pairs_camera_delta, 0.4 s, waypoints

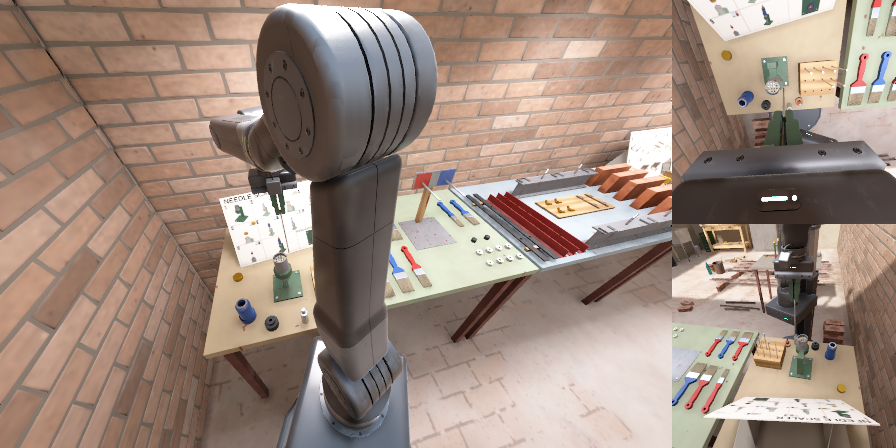R -157 -41 627, 1 75 66, 97 -17 18, 5. Base. Camera 768, 0 -75 -66

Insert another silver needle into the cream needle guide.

position x=-22 y=+8 z=+4 rotation rx=+0.3 ry=+0.1 rz=-0.2 grip=-5 | base forward=+0 left=+0 turn_left=+0.0
